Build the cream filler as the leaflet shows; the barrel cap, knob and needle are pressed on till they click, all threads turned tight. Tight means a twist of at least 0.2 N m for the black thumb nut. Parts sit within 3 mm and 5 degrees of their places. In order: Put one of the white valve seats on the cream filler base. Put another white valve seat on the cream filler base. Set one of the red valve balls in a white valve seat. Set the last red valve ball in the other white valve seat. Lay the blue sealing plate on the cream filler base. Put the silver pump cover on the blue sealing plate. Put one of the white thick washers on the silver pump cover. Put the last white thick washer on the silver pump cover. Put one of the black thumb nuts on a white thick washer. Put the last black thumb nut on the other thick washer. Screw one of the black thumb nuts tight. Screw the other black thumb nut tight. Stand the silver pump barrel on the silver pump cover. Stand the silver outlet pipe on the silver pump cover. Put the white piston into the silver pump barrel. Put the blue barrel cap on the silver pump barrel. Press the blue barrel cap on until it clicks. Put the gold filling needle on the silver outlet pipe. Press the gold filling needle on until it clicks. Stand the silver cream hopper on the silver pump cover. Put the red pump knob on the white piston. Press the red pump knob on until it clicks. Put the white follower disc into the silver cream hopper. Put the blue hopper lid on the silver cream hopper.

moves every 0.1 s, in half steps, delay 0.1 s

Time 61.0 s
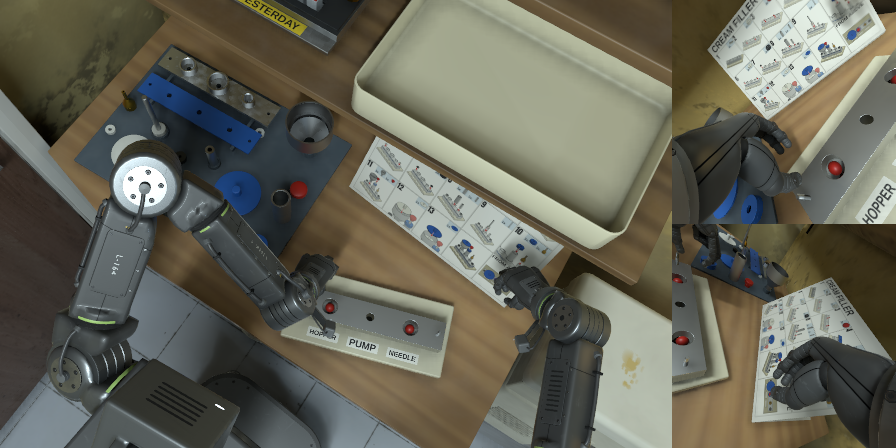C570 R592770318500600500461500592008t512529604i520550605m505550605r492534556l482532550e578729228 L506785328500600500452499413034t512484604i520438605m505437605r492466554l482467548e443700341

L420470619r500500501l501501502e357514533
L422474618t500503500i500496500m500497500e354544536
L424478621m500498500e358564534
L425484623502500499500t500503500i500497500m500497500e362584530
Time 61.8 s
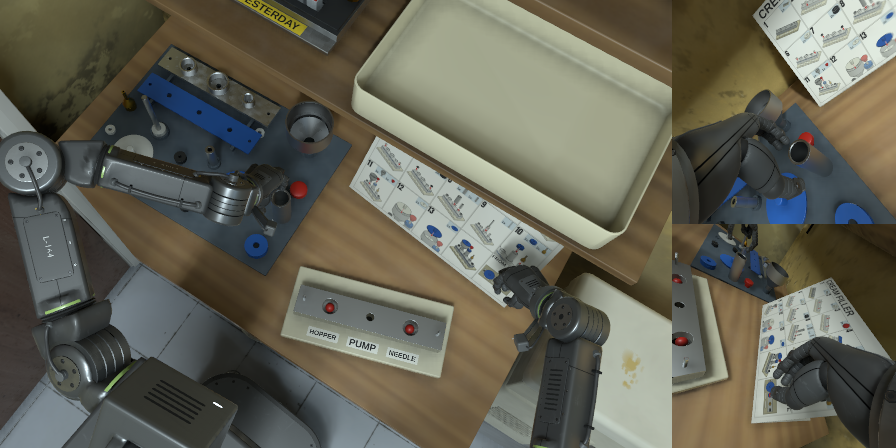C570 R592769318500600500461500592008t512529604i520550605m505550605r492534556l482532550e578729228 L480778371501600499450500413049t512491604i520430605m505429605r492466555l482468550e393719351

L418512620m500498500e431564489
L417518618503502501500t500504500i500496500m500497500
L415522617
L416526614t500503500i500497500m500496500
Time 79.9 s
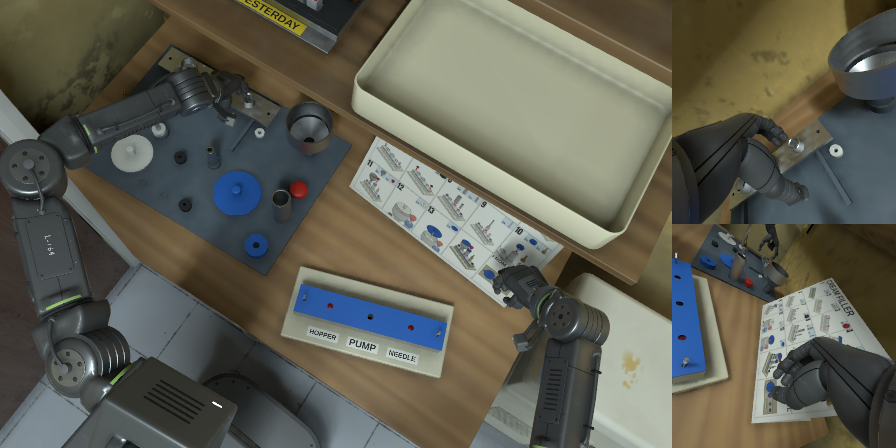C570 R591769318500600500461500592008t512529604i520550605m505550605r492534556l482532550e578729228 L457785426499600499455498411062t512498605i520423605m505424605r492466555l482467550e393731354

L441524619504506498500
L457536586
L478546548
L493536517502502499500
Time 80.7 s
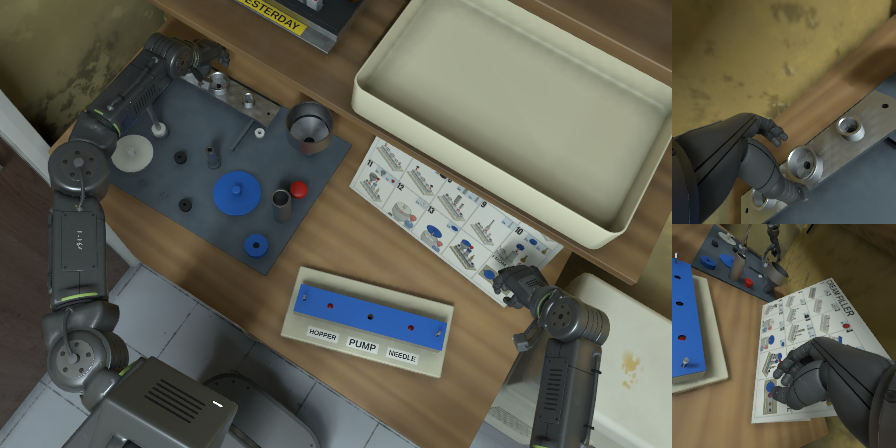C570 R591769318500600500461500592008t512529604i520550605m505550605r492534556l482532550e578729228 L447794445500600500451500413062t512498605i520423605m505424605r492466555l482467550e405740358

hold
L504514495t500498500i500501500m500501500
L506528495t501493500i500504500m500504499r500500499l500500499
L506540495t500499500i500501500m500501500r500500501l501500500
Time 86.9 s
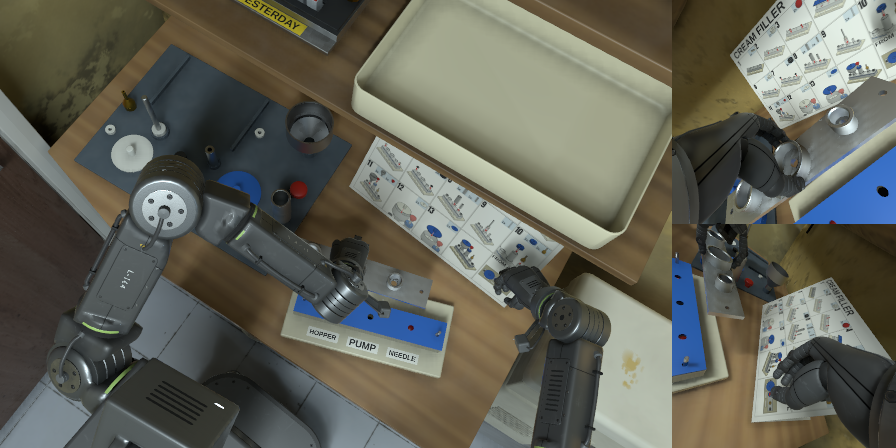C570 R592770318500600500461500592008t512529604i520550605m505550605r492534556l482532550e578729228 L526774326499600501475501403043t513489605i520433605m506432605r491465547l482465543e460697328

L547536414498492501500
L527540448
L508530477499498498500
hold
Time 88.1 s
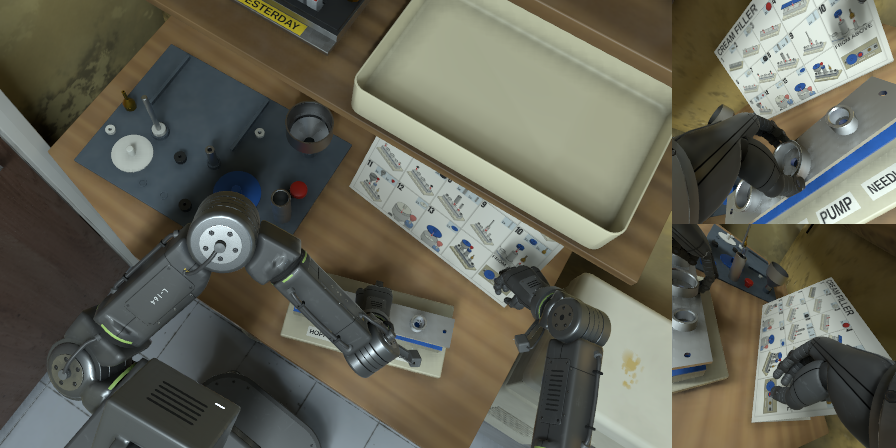C570 R592770318500600500461500592008t512529604i520550605m505550605r492534556l482532550e578729228 L534783312499600501480500402043t513489605i520433605m506432605r491465547l482465543e471705323

hold
hold
hold
hold
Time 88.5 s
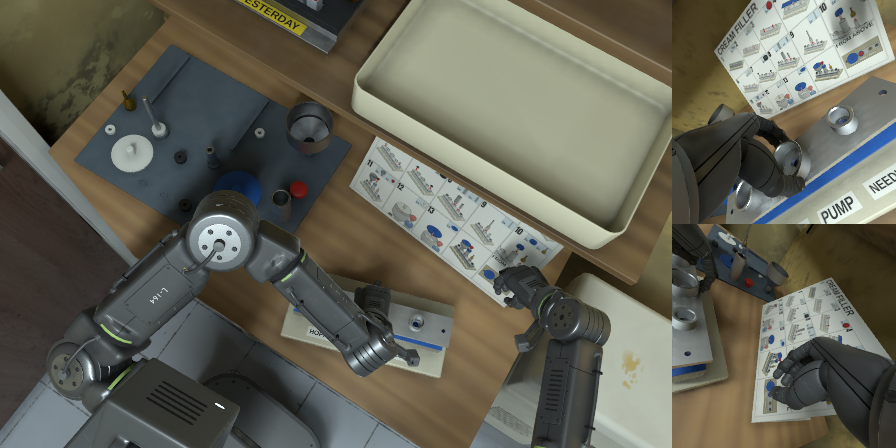C570 R592770318500600500461500592008t512529604i520550605m505550605r492534556l482532550e578729228 L534783312499600501480500402043t513489605i520433605m506432605r491465547l482465543e471705323

hold
hold
L495500503
L493504504501500502500
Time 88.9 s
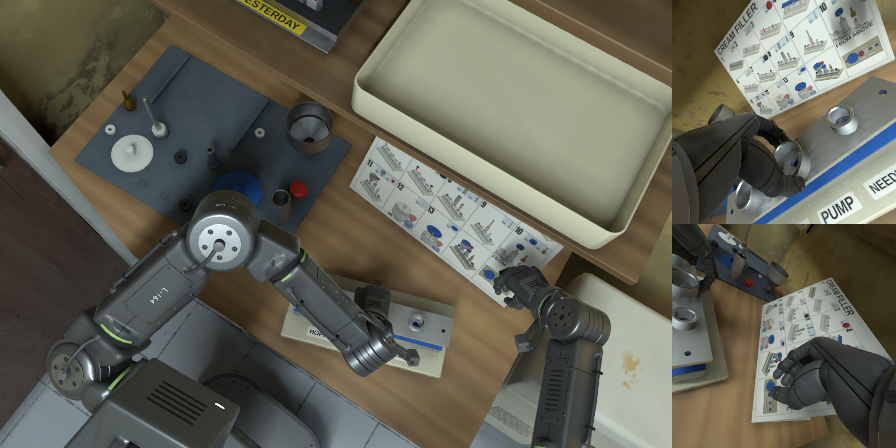C570 R592770318500600500461500592008t512529604i520550605m505550605r492534556l482532550e578729228 L534783312499600501480500402043t513489605i520433605m506432605r491465547l482465543e471705324

hold
hold
hold
hold
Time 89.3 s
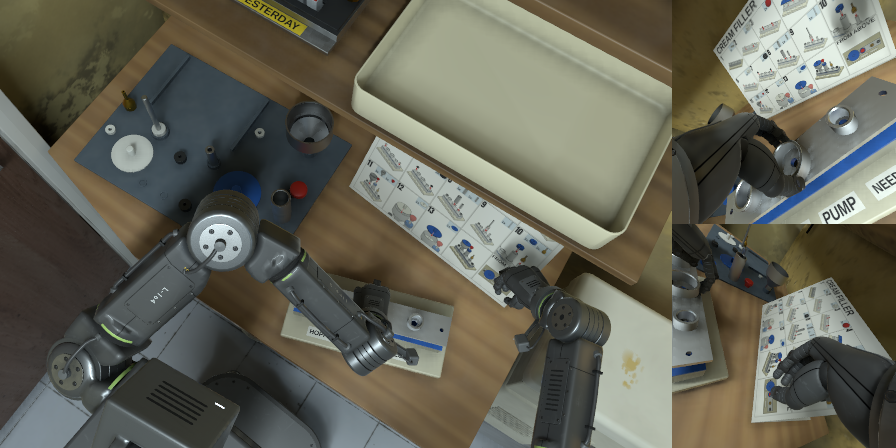C570 R592770318500600500461500592008t512529604i520550605m505550605r492534556l482532550e578729228 L533784313498600501480500402043t513489605i520433605m506432605r491465547l482465543e471705324

L496502497500502500500
L496506497
L496510497
L497508499
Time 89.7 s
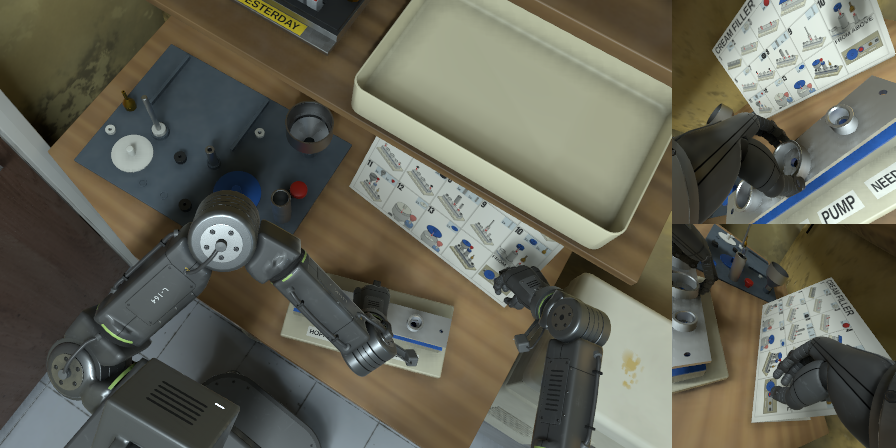C570 R592770318500600500461500592008t512529604i520550605m505550605r492534556l482532550e578729228 L533785312498600501479500402043t513489605i520433605m506432605r491465547l482465543e471706324

L497508499e505516506
L497506499500500500500
L497504499
hold
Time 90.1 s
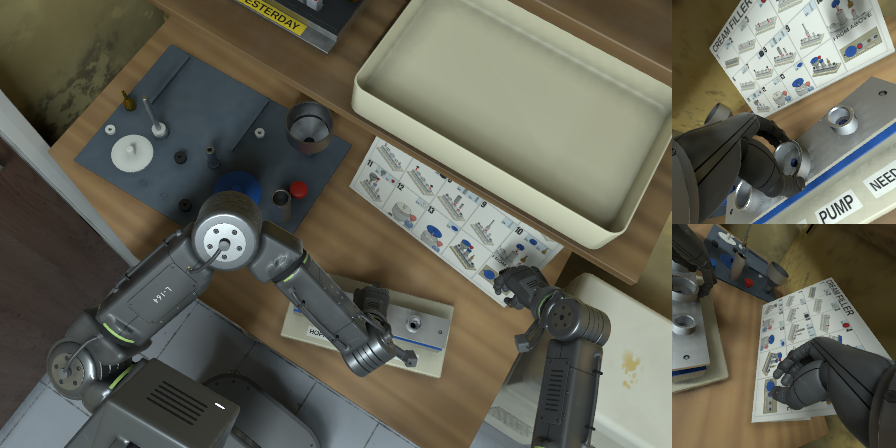C570 R592770318500600500461500592008t512529604i520550605m505550605r492534556l482532550e578729228 L533787312497600501479500402043t513489605i520433605m506432605r491465547l482465543e472708325

hold
hold
L496500497
L497502499
L497504499
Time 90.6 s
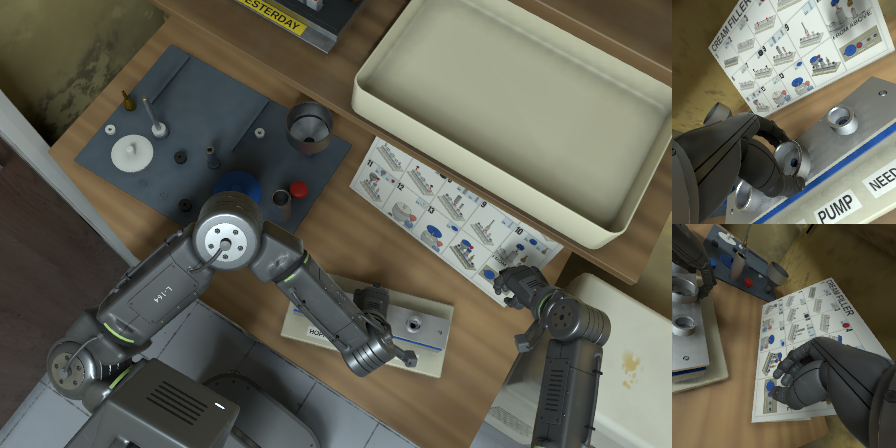C570 R592770318500600500461500592008t512529604i520550605m505550605r492534556l482532550e578729228 L533788312497600501479500402043t513489605i520433605m506432605r491465547l482465543e472708325

L496502502
L497502499
hold
L497500495
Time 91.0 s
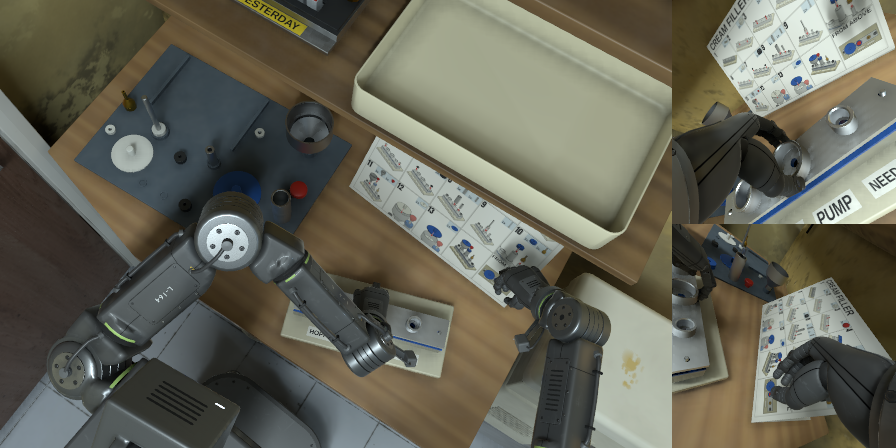C570 R592770318500600500461500592008t512529604i520550605m505550605r492534556l482532550e578729228 L533789312497600501479500402043t513489605i520433605m506432605r491465547l482465543e473709325

L495500496
L495500498
L494500501
L495500503
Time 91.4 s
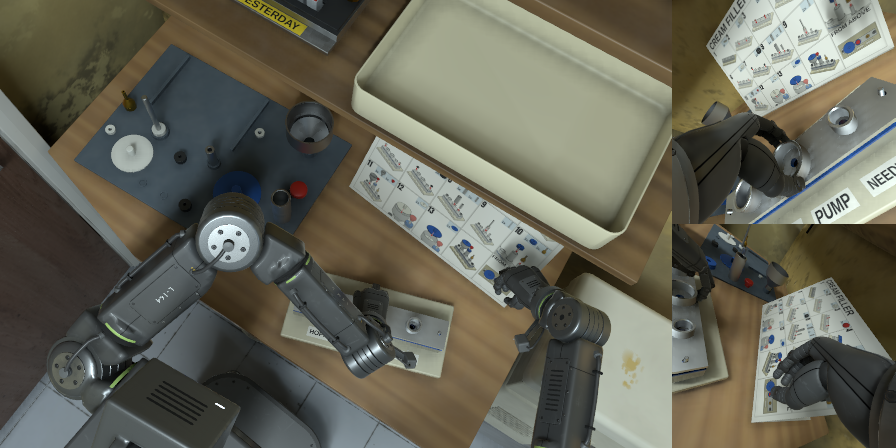C570 R592770318500600500461500592008t512529604i520550605m505550605r492534556l482532550e578729228 L533789312497600501479500402043t513489605i520433605m506432605r491465547l482465543e473709325

L496500502
L500500500
hold
L498498496
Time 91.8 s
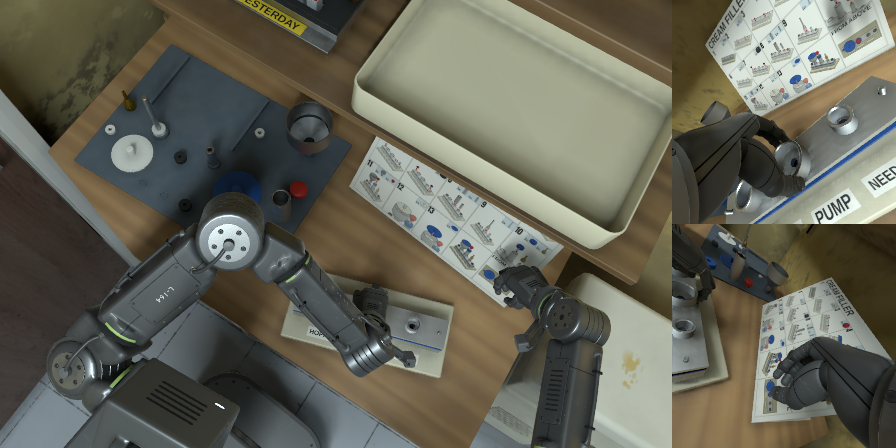C570 R592770318500600500461500592008t512529604i520550605m505550605r492534556l482532550e578729228 L533790312497600501479500402043t513489605i520433605m506432605r491465547l482465543e473710325

L495500496
L494500497
L494500501
L496500502
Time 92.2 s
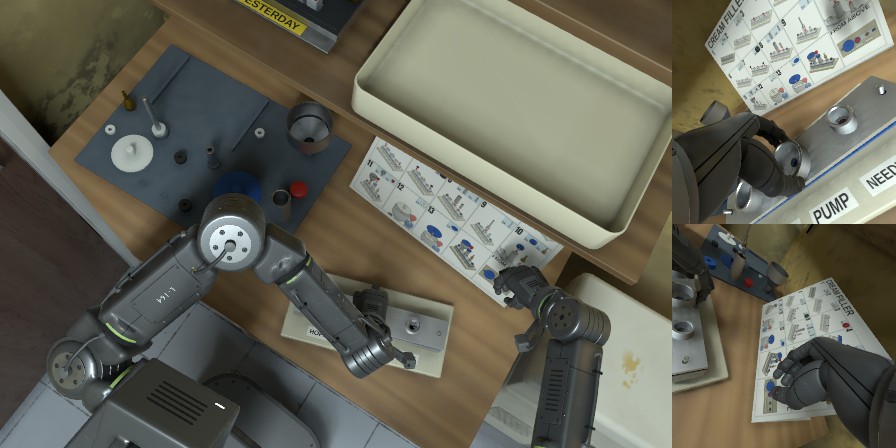C570 R592770318500600500461500592008t512529604i520550605m505550605r492534556l482532550e578729228 L533791312497600501479500402043t513489605i520433605m506432605r491465547l482465543e473710325

L498502501
L497504499
L497504499
hold
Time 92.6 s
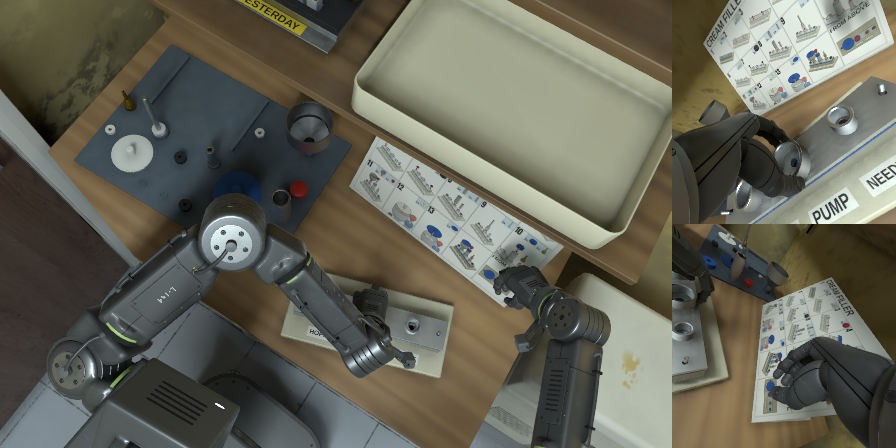C570 R592770318500600500461500592008t512529604i520550605m505550605r492534556l482532550e578729228 L533792312497600501479500402043t513489605i520433605m506432605r491465547l482465543e474711325

hold
L497500499t500486498i499507500m500507499r500499500
Lt500495500i500502500m500503500
L497498499t500501500i500499500m500499500r500501500
Lt500501500i500499500m500499500r500501500
L496496500t500501500i500498500m500498500
L496490500t500502500i500498500m500498500
L493468504t500506500i500495500m500495500r500500501l500501501
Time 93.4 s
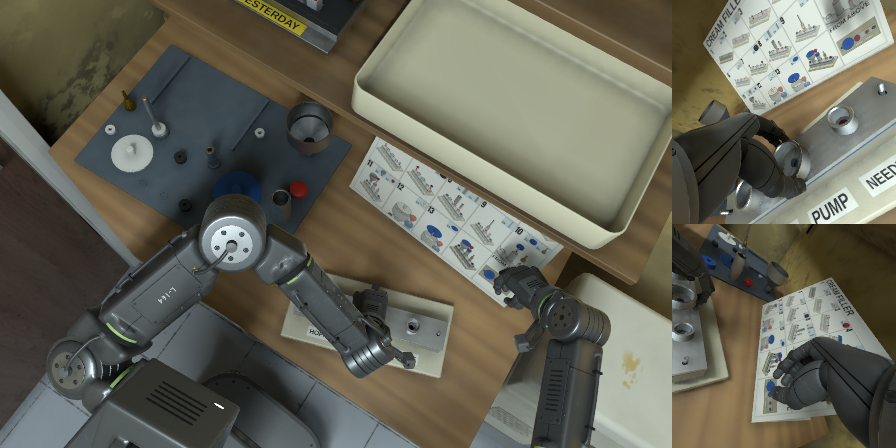C570 R592770318500600500461500592008t512529604i520550605m505550605r492534556l482532550e578729228 L533791312497600501479500402049t513491605i520430605m506430606r491465547l482465543e473710325

L485446510t500503500i500497500m500498500l500501502e476468506
L460438535t500503500i500498500m500498500r500501505l501502503e449454523
L431442561t500500499r500501504l501501504e423432525
L409452584t500499500e403420522
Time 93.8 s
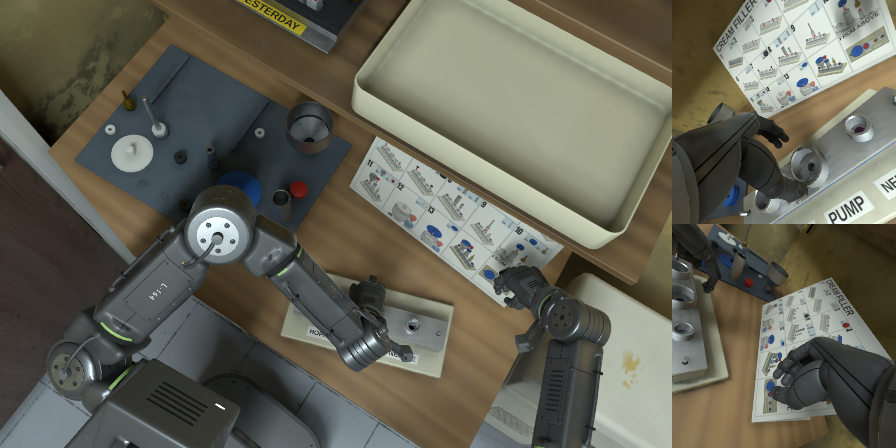C570 R592770318499600500461500592008t512529604i520550605m505550605r492534556l482532550e578729228 L528783317498600501479500402055t513495605i520427605m506427606r491466551l482467546e466703328

L402458597i500501500m500501500r500500504l500500504e394430526
L399464601l500500501e386452537
L400468602t500499500i500502500m500502500l500500502e382472546
L399472605t500495500i499502500m500502499e378486548
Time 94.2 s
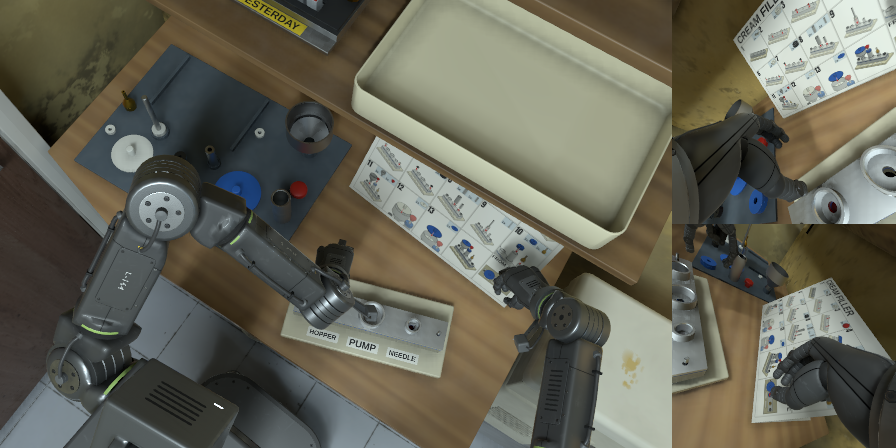C570 R592770318500600500461500592008t512529604i520550605m505550605r492534556l482532550e578729228 L512776334498600501479500402053t513494605i520428605m506428606r491466555l482467549e447693333

L399476605t500498500m500502500e377496545
L399478605501502502500t500497500i500502500m500502500e372504540
L401480604501504502500t499500500i501500500m499500500e371514534
L401482604500506500500i500501500m500501500
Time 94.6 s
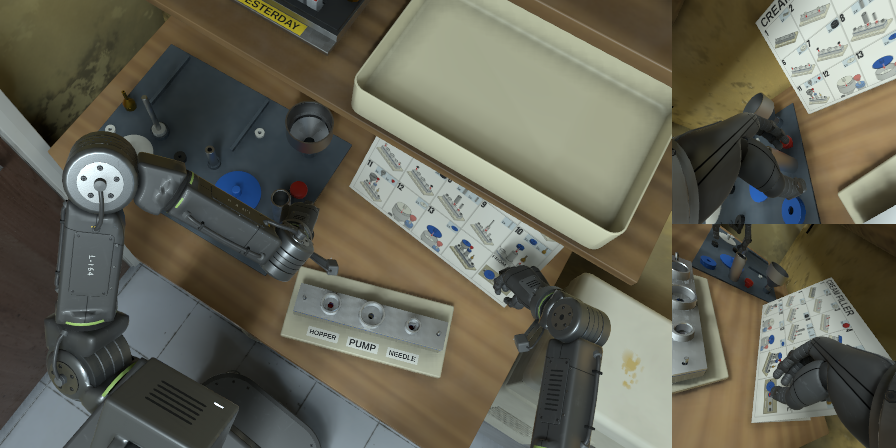C570 R592770318500600500461500592008t512529604i520550605m505550605r492534556l482532550e578729228 L496773351498600501478500403048t513491605i520430605m505430605r491466555l482467550e425693340

L402484606500508500500e360550535
L399486605500508500500t500495500i500503500m500503500l501500499e358572534
L398488606500508500500t500499500i500502500m500502500l501500500e363584527
L397490604500508500500t501495500i500503500m500503500e372590515
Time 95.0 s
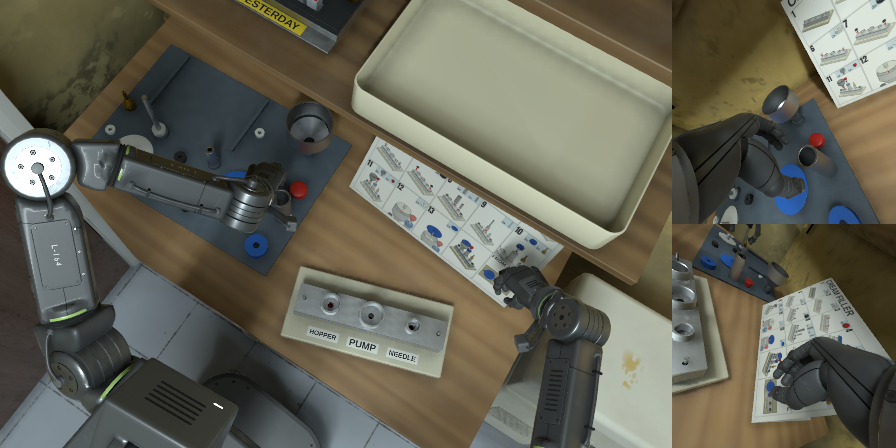C570 R592769318500600500461500592008t512529604i520550605m505550605r492534556l482532550e578729228 L480770369498600500473499404044t512488605i520432605m505432605r491466555l482467550e401703346

L396492602500508500500t500500499i500501500m500501500e383592505
L395494601502508499500t500501500e394598497
L393498597503508501500t500501500e407596490
L390500596503508501500e419590484
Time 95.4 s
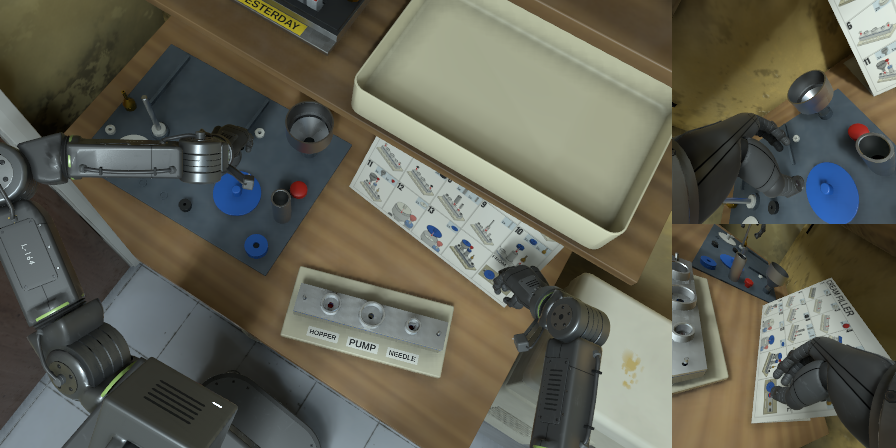C570 R592769318500600500461500592008t512529604i520550605m505550605r492534556l482532550e578729228 L463769386499600500468499405043t513489604i520433605m505433605r491466555l482467550e382719346

L388504593501508502500e430578478
L384508588500508500500t500494500i500503500m500503500
L383512582500508500500t500498500i500502500m500502500
L380516577502508499500t500494499i500503499m500503499
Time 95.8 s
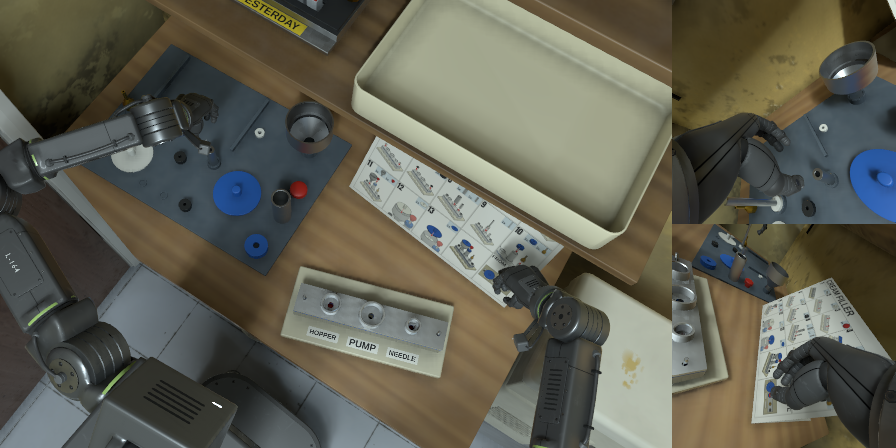C570 R592769318500600500461500592008t512529604i520550605m505550605r492534556l482532550e578729228 L444770402499600499464499407038t513485605i520435606m505435605r491466555l482467550e370731341

L376520570502508499500t500499500i500501500m500501500
L372526563502508499500t500501500
L370534553500508500500t500501500
L368542542501508502500t500501500i500501500
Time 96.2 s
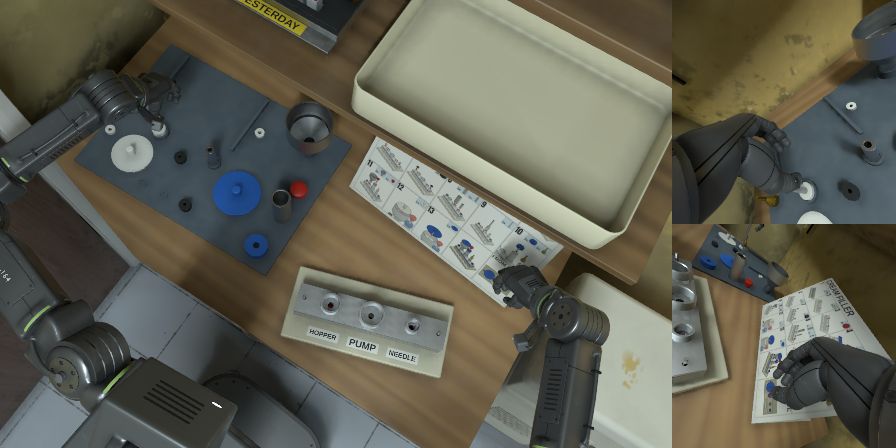C570 R591769318500600500461500592008t512529604i520550605m505550605r492534556l482532550e578729228 L423775413500600499459499409036t513485604i520436605m505436605r491466555l482467550e364739336

L370548532501508502500t500499500
L372558520501508502500t500500501m500501500
L376566509500510500500
L388582498502510499500
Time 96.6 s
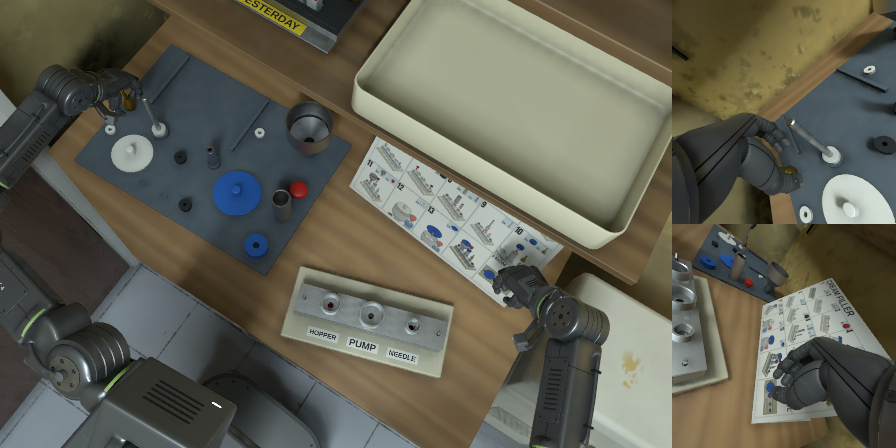C570 R591769318500600500461500592008t512529604i520550605m505550605r492534556l482532550e578729228 L402784418500600499455499411035t513485605i520437605m505436605r491466555l482467550e358746331

L407592490502508499500
L438590490t500500499
L467576493501502502500
L489548497
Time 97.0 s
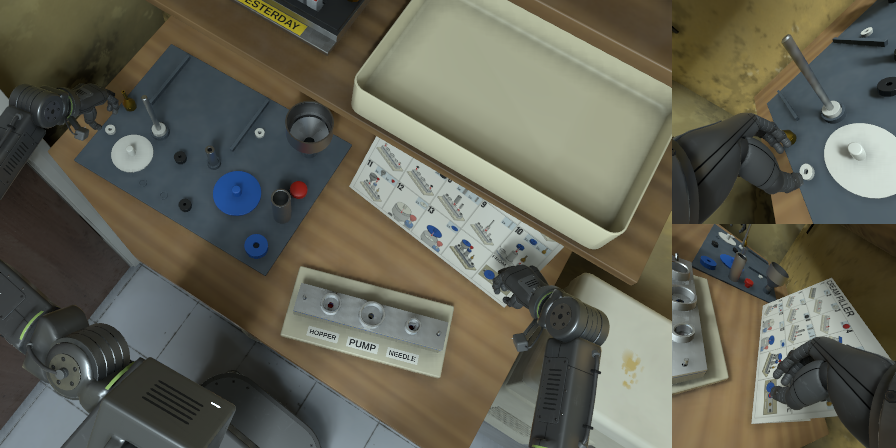C570 R591769318500600500461500592008t512529604i520550605m505550605r492534556l482532550e578729228 L390797417501600500451500413035t513484605i520437605m505437605r491466555l482467550e356749327

hold
hold
hold
hold
hold
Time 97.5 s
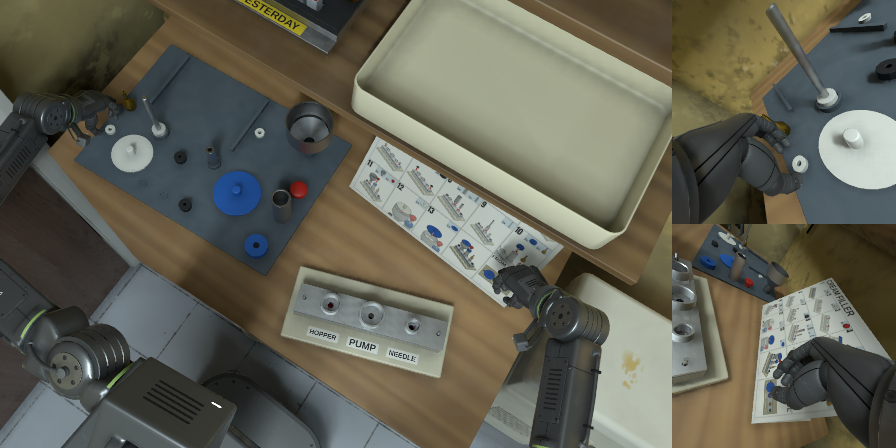C570 R591769318500600500461500592008t512529604i520550605m505550605r492534556l482532550e578729228 L389802417500600500451500413035t513485604i520437605m505437605r491466555l482467550e356749327

hold
L503498496
L504496495
hold
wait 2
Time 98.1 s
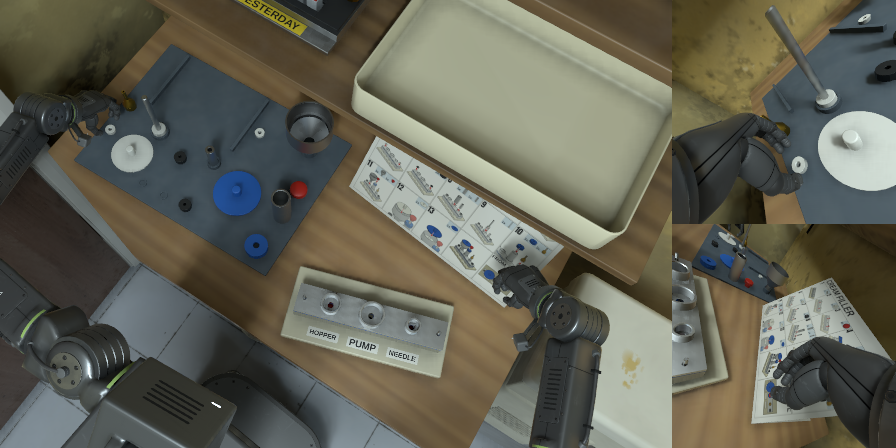C570 R591769318500600500461500592008t512529604i520550605m505550605r492534556l482532550e578729228 L390802417500600500451500413035t513485604i520437605m505437605r491466555l482467550e356749327

L501510497i500501500m500501500
L501522497t500498500i500502500m500502500e503488510
L501530497t500496500
L501530497t500498500i500502500m500502500
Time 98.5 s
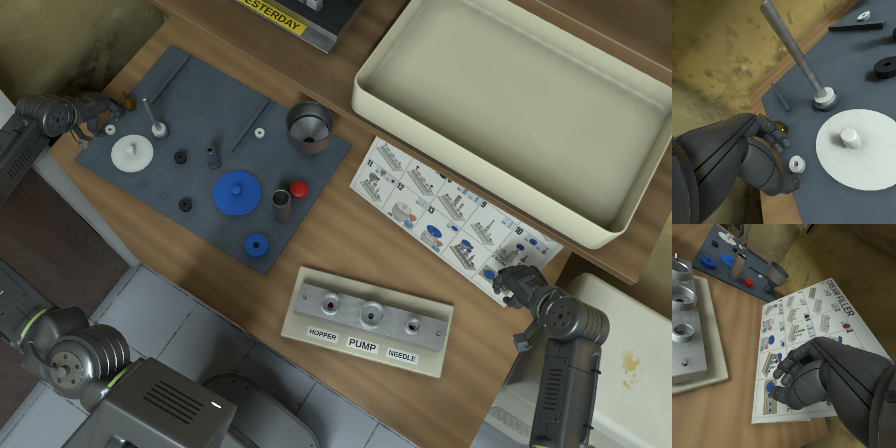C570 R591769318500600500461500592008t512529604i520550605m505550605r492534556l482532550e578729228 L390805417500600500451500413032t513483604i520438605m505438605r491466555l482467550e356748327

L501520497t500494500i500507500m500507500
L501510497t500490500i500512500m500512500
Lt500498500i500502500m500501500
L501500497t500493499i499503499m500503499r500500499l500500499
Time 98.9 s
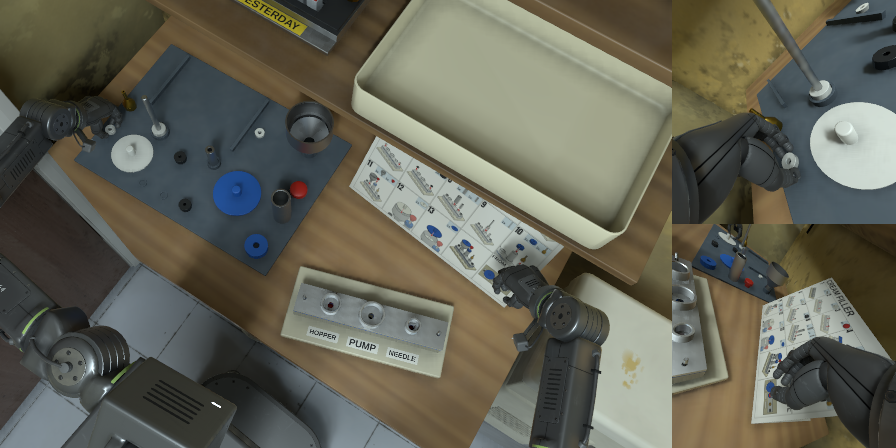C570 R591769318500600500461500592008t512529604i520550605m505550605r492534556l482532550e578729228 L390807417500600500451500413017t513476604i520447606m505446606r491466555l482467550e356748328

Lt501488496i499504498m500505497r500500497l500500498
Lt501485496i499507498m500508497
Ll501500498
Lt500491498i500505499m499506498r500500498l501500498
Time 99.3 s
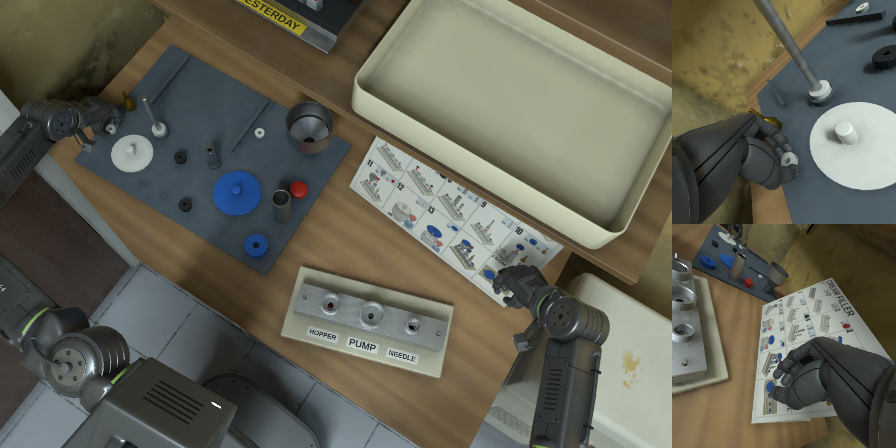C570 R591769318500600500461500592008t512529604i520550605m505550605r492534556l482532550e578729228 L390808417500600500451500413014t513473604i519447605m506446605r492466553l482467548e356748328

L501484497t500493498i500503499r500500498
L501456497500502500500r500500498l500500498
L512422489500508500500m500505499r500500498l500500498
L528396476500516500500r500500498
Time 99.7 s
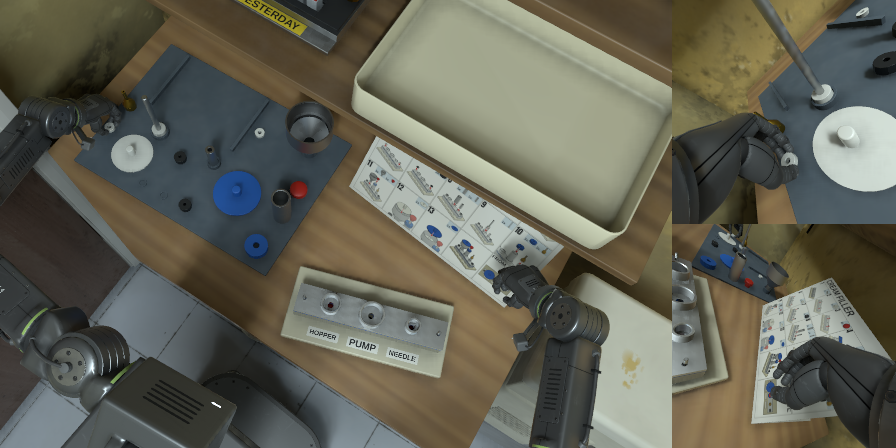C570 R591769319500600500461500592008t512529604i520550605m505550605r492534556l482532550e578729228 L391802417500600500450500413014t513474604i520448605m505446605r492466550l482467545e356748327

L552386461500524500500
L573388450500528500500t501490497i499504499m500506497r500499498l500499499
L588402440500530500500t501488496i499505499m500507497
L601416433500530500500l500499499
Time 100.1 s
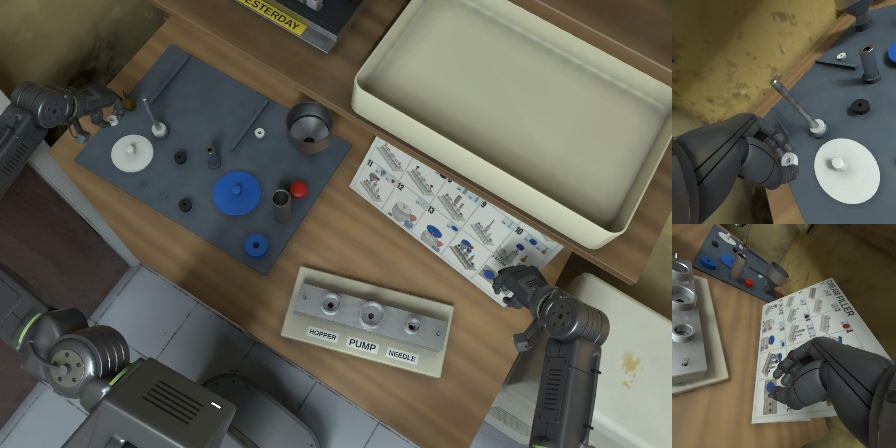C570 R591769318500600500461500592008t512529604i520550605m505550605r492534556l482532550e578729228 L401784410500600500438500421014t513474604i520448605m505446605r492466548l482466544e354747325

L609430429499530498500t500487496i499506498m500507497r500499499l500499499
L617440427499530498500
L621450425499530498500
L623460424497530499500
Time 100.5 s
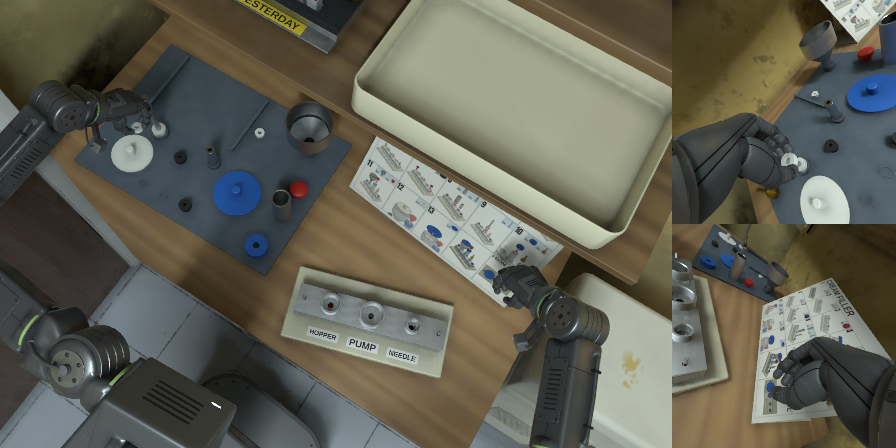C570 R591769318500600500461500592008t512529604i520550605m505550605r492534556l482532550e578729228 L419774398500600501426500433014t513474604i519448604m506446605r492465547l482465543e356746327

L625468425497530499500
L627474424499530498500t501487496m499508497r499499499
L629480423499530498500
Re498500501 L629486423499530498500e546464548
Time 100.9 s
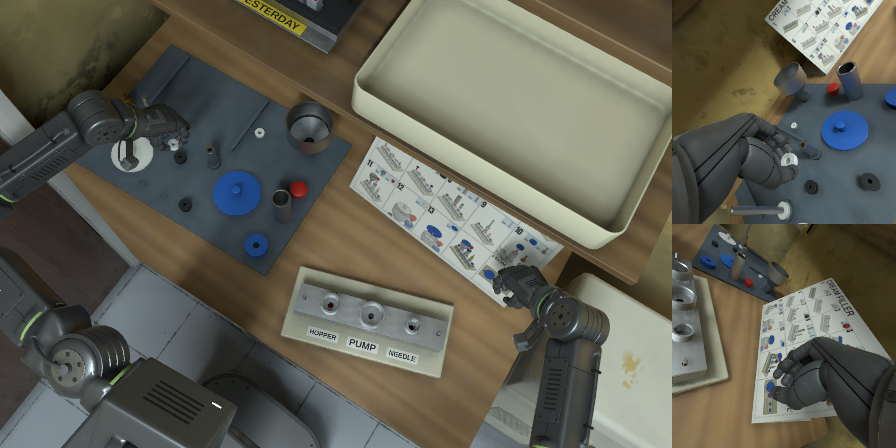C570 R591769318500600500461500592008t512529604i520550605m505550605r492534556l482532550e578729228 L438769388500600500417500444014t513474604i519448604m505446605r491464547l482465543e359743331

L629490423499530498500
L629492423500528500500
L628498421500524500500
L628500421499518498500e583450554
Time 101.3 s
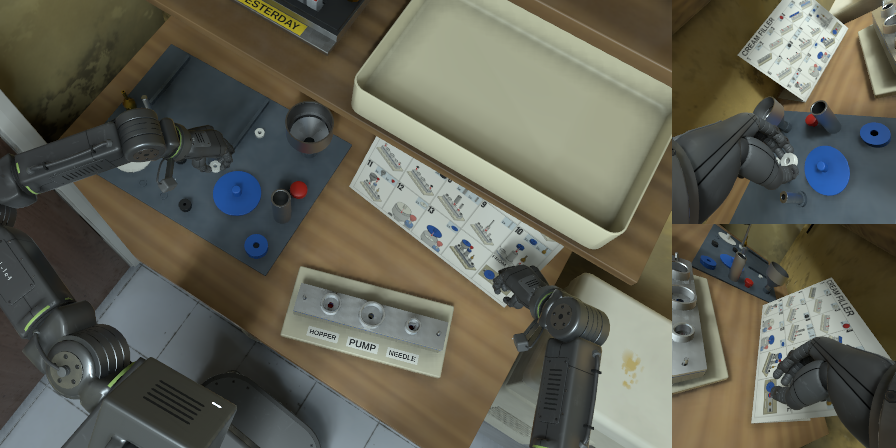C570 R592769318500600500461500592008t512529604i520550605m505550605r492534556l482532550e578729228 L462768374499600500408499460013t513474604i519448604m505447605r491464547l482465543e370735342

L628504421
L626506422
L626508422
L628510421e623456541
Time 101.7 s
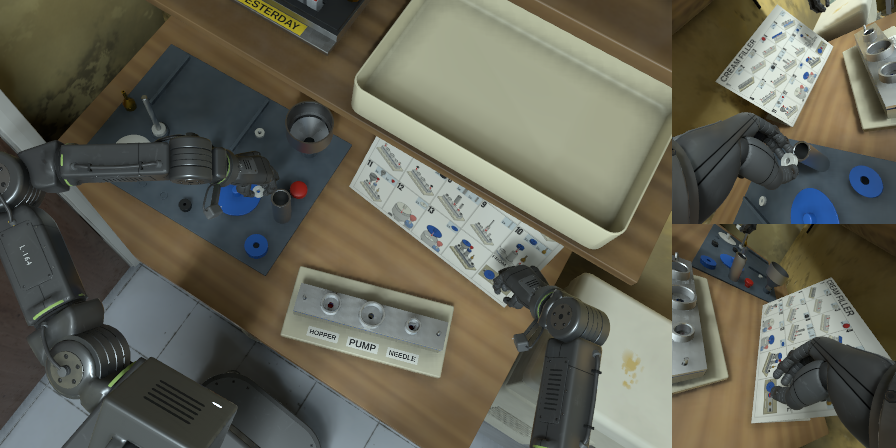C570 R592769318500600500461500592008t512529604i520550605m505550605r492534556l482532550e578729228 L483769362499600500407500464013t513474604i519448604m505447605r491464547l482465543e386727350

L627512420e632454532
L627514420
L624514419
L624516419
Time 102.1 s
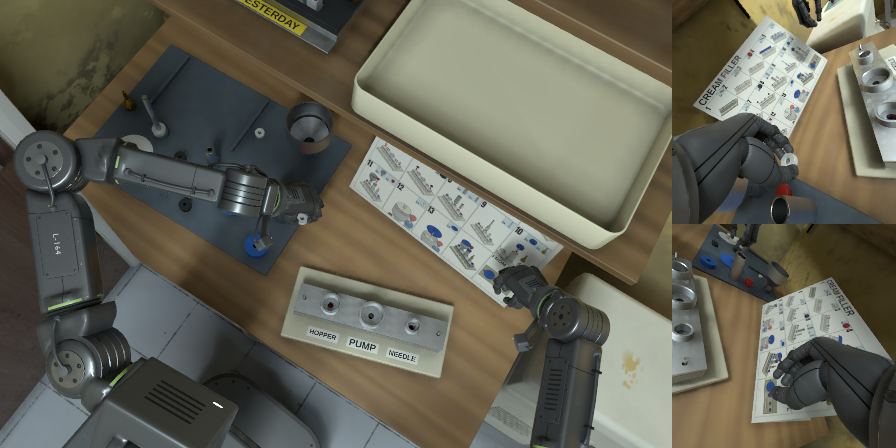C570 R592770318500600500461500592008t512529604i520550605m505550605r492534556l482532550e578729228 L504771350499600500407500464013t513474604i519448604m505447605r491464547l482465543e408720355

L624516417e648480497
L624518417e646484486
L621518416
L620520414
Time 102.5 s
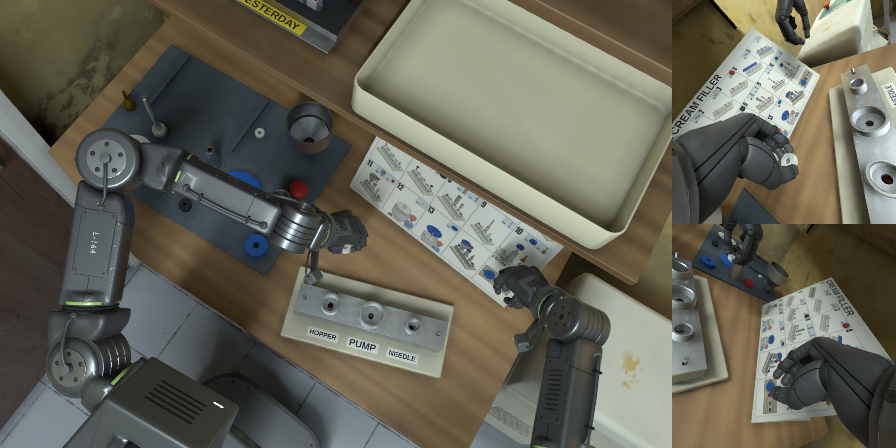C570 R592770318500600500461500592008t512529604i520550605m505550605r492534556l482532550e578729228 L524773337499600500407499464013t513474604i519448604m505447605r491464547l482465543e432717353

L619520413
L619520413e638514448
L616520412e632514437
L614522408e627520428
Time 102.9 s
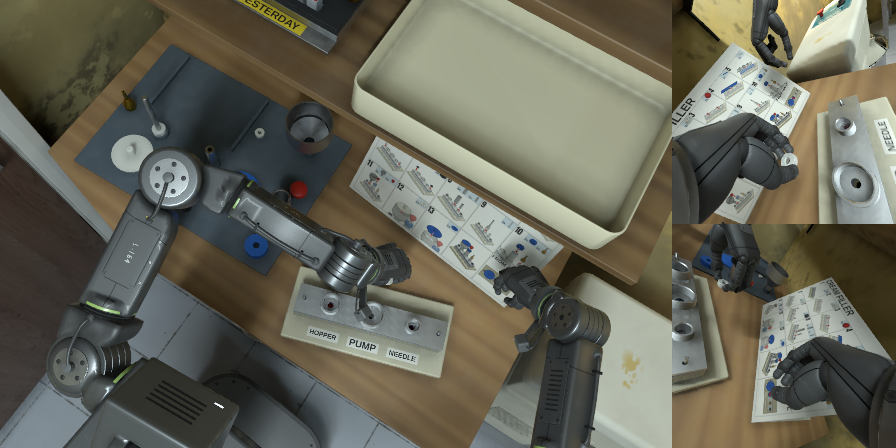C570 R592770318500600500461500592008t512529604i520550605m505550605r492534556l482532550e578729228 L544777323499600500407499464013t513474604i519448604m505447605r491464547l482465543e454718346

L611524406e619538426
L608524405e614564424
L589530419e594584437
L559542444e564586458
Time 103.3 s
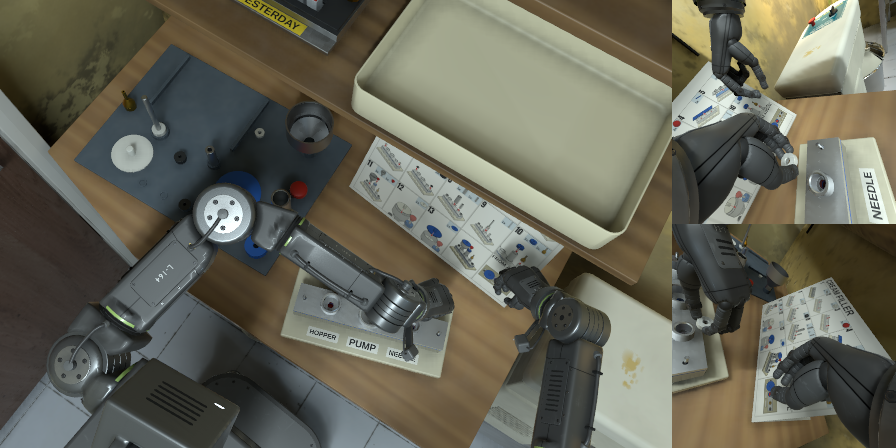C570 R592770318500600500461500592008t512529604i520550605m505550605r492534556l482532550e578729228 L562781308499600500407499464013t513474604i519448604m505447605r491464547l482465543e473726334

L529540469499500498500e535568477
L509528486e516546492
Lt500489497i500504500m500507498e507522496
Lt500492498i500502500m501506498
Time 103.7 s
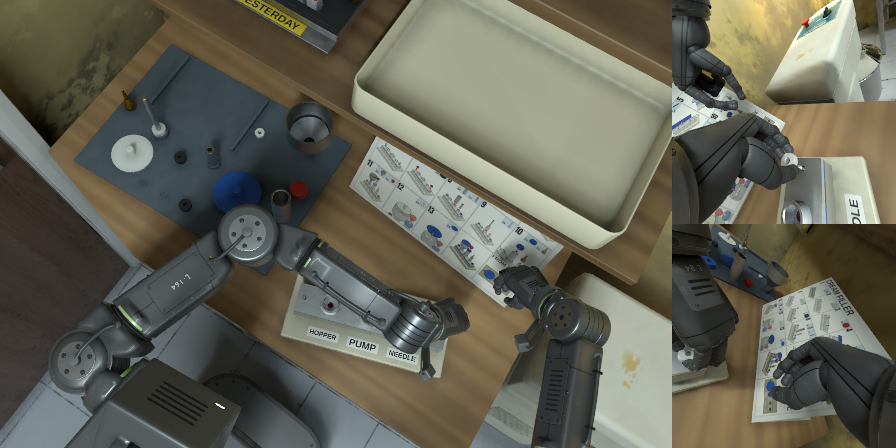C570 R592769318500600500461500592008t512529604i520550605m505550605r492534556l482532550e578729228 L566786304500600500407499464014t513474604i520448605m505446605r491464547l482465543e477735331

Li500503499
hold
Lm499506498
hold
